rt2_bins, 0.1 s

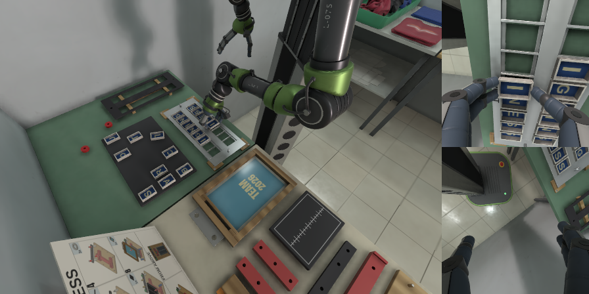R 80 -221 1037, 22 0 -98, 98 0 22, 126, tips 0 -75 146, 12 74 147, -12 74 147. L 232 52 881, 0 -13 -99, 87 49 -6, 49, tips 0 33 145, 12 -33 146, -12 -33 147. Base. Camera 336 647 1534, -14 -57 -81, -98 19 4

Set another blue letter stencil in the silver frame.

0 128 128 128 128 128 128 0 128 128 128 128 128 128 128 128 128 128 129 127 128 128 128 186 128 128 128 128 128 128 128 128 128 128 128 128
